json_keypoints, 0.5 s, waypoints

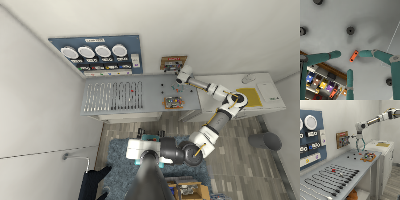R 612 -217 57, 0 0 -100, 18 -98 0, 48, tips 0 -30 199, 27 15 199, -27 16 199. Base. Camera 106 4 1045, 34 4 -94, 10 -99 0
{"arm": {"points": [612.3, -217.5, 177.4, 606.2, -183.5, 57.5, 618.4, -250.8, 57.3], "thumb": [0.0, -30.2, 199.5], "index": [26.6, 15.4, 199.4], "middle": [-26.7, 15.7, 199.3]}, "base": [0.0, 0.0, 0.000]}

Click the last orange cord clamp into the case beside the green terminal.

{"arm": {"points": [612.8, -217.7, 138.5, 607.5, -186.9, 18.4, 618.3, -249.3, 18.6], "thumb": [0.0, -26.2, 199.5], "index": [23.6, 13.9, 199.4], "middle": [-23.7, 14.2, 199.2]}, "base": [0.0, -0.1, 0.000]}
